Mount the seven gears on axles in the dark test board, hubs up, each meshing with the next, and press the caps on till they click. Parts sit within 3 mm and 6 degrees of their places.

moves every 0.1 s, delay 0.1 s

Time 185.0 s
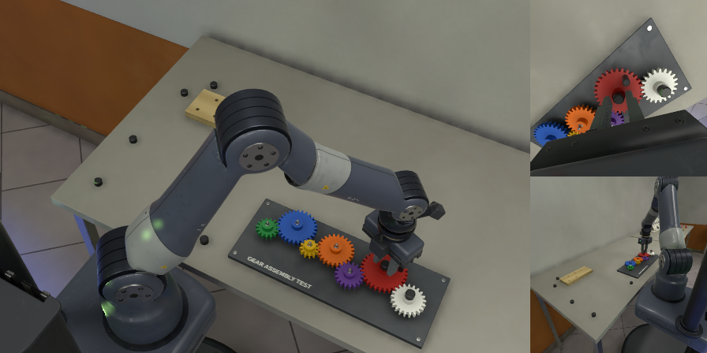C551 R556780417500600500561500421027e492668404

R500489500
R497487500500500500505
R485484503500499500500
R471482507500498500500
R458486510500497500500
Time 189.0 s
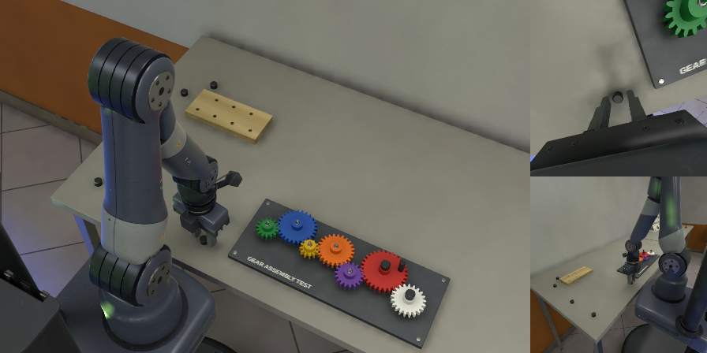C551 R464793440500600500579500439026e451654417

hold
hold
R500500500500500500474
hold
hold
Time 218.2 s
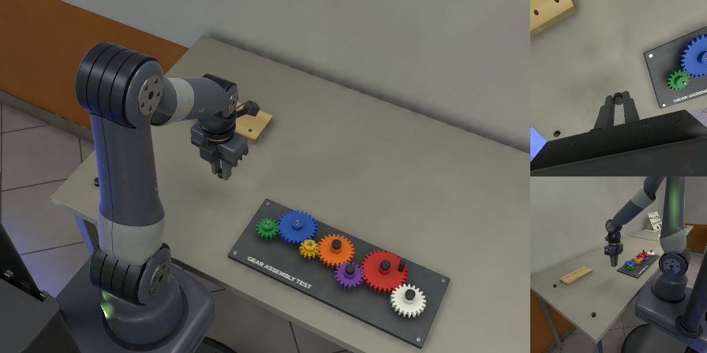C551 R478770464499600501581501441018e448652411

R543499467499504499500
R543500467499505499500
R543501467499505499500
R543503466500504499500
R543504466500504499500
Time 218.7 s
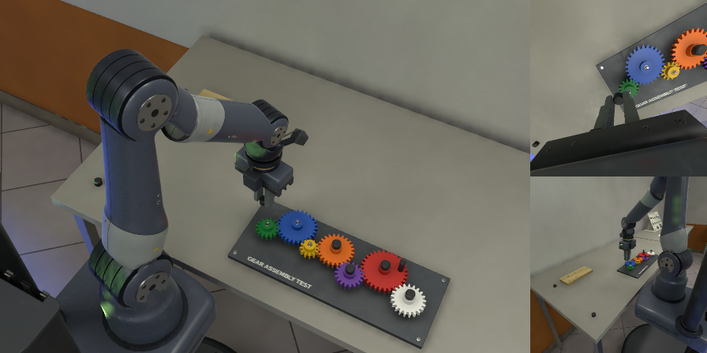C551 R500771445500600501576501435018e454652407

R540506469499504499500
R536508473499504499500
R530510477499503499500
R522511482499502500500
R514510490
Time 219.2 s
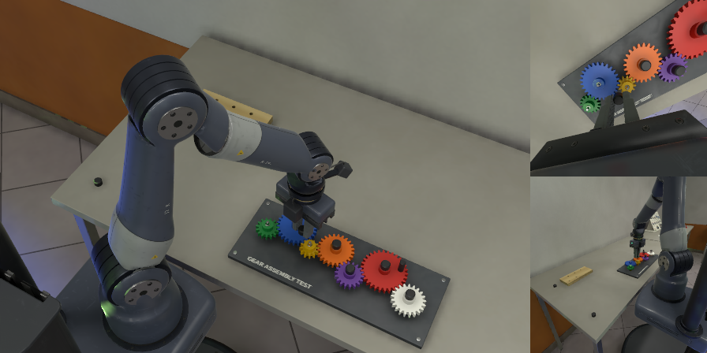C551 R518776431499600500571500430018e465655407

R507508495500501500500
R503505498
hold
hold
R500500500
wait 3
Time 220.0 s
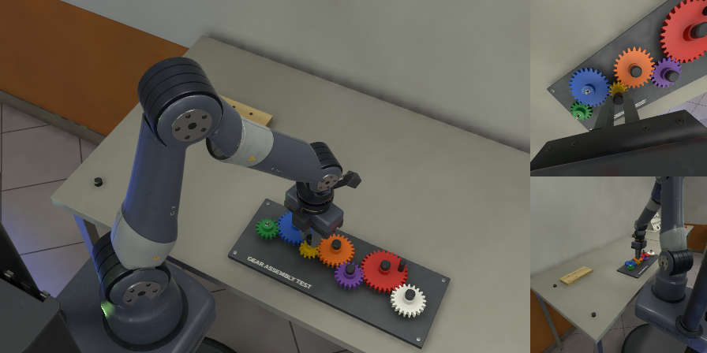C551 R519778430500600500571500429018e468656407

hold
R499500500
hold
R499500500
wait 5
R500501500
R500503500
R500504500
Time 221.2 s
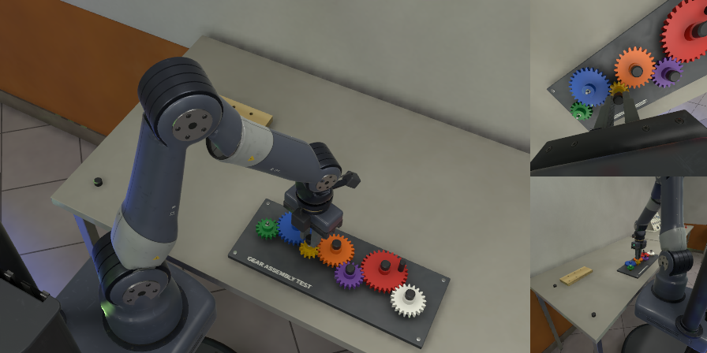C551 R519778430500600500571500429018e468656408

R500505500
R500506500
R500506499
hold
hold
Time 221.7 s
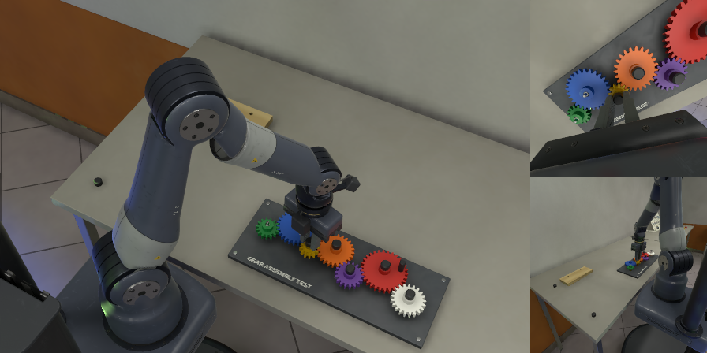C551 R519781430500600500571501429018e470657408

hold
R500503500
R500506500
R500507500
R500508500
R500508500
hold
R500505500
R500501500
R500499500
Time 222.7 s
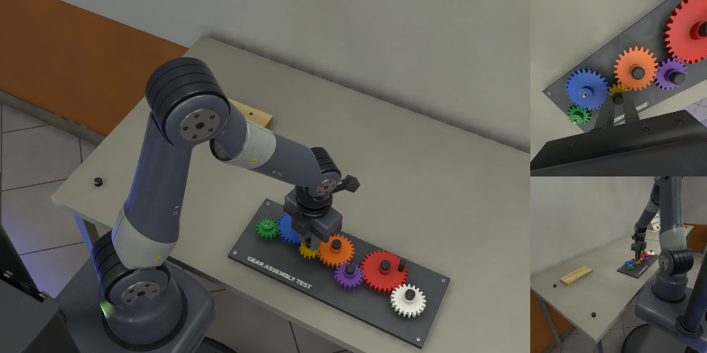C551 R519781430500600500571500429018e470657408

R500497500
hold
hold
hold
R500501500
R500503500500500500510
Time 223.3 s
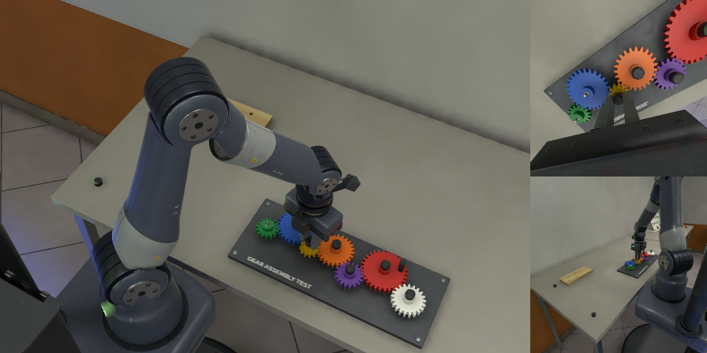C551 R519781430500600500571500429018e470657408

R500503499500500499509
R499501499
R499499500500500500500
hold
hold
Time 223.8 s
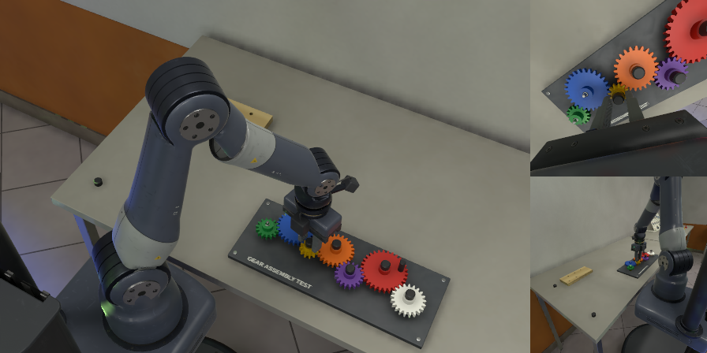C551 R519781430500600500571500429027e470657409

hold
R500498500
R500494500
R500490500
R499487501500500500505
R493482511500499500500
